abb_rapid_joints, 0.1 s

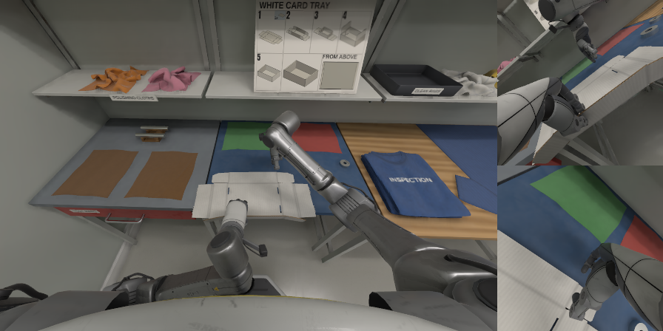R joints 39 19 -34 96 33 -107 47, 614 -116 54, -46 -1 -89, 89 1 -46, 28, tips 15 20 122, 17 81 123, 7 47 80, -11 43 71. L joints 7 19 -74 131 -38 -97 64, 379 25 50, 26 -1 -97, -96 5 -26, 0, tips 17 -42 133, 24 -56 135, 6 -56 134, -11 -55 131. Torso joints 725. Base. Head 0 50. Camera 131 0 639, 64 0 -77, 0 -100 0
T_ROB_R: MoveAbsJ [39.3,18.9,-33.9,95.9,33.0,-107.2,47.0], vmax, fine, tool0;
T_ROB_R: g_MoveTo 28.2;
T_ROB_R: Set_thumb [14.6,19.8,122.2];
T_ROB_R: Set_index [16.6,81.3,123.4];
T_ROB_R: Set_middle [6.8,47.2,79.9];
T_ROB_R: Set_ring [-10.8,43.4,70.9];
T_ROB_L: MoveAbsJ [7.4,18.6,-73.6,131.2,-38.1,-96.7,63.7], vmax, fine, tool0;
T_ROB_L: g_MoveTo 0.0;
T_ROB_L: Set_thumb [17.3,-42.4,133.4];
T_ROB_L: Set_index [24.2,-55.8,135.5];
T_ROB_L: Set_middle [6.2,-55.8,133.9];
T_ROB_L: Set_ring [-11.5,-54.6,130.6];
Set_torso [724.7];
Set_base [0.0,0.0,0.0];
Set_head [0.1,50.0];

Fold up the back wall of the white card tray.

T_ROB_R: g_MoveTo 28.4;
T_ROB_R: Set_thumb [14.9,19.7,122.3];
T_ROB_R: Set_index [16.7,81.4,123.3];
T_ROB_R: Set_middle [6.8,47.2,80.0];
T_ROB_R: Set_ring [-10.8,43.6,70.7];
T_ROB_L: MoveAbsJ [6.6,19.6,-75.1,130.1,-41.5,-94.5,65.4], vmax, fine, tool0;
T_ROB_L: g_MoveTo 0.3;
T_ROB_L: Set_thumb [17.3,-70.4,120.4];
T_ROB_L: Set_index [20.9,-37.3,126.8];
T_ROB_L: Set_middle [6.1,-49.4,131.0];
T_ROB_L: Set_ring [-11.3,-50.9,128.8];
Set_base [0.1,0.2,0.0];
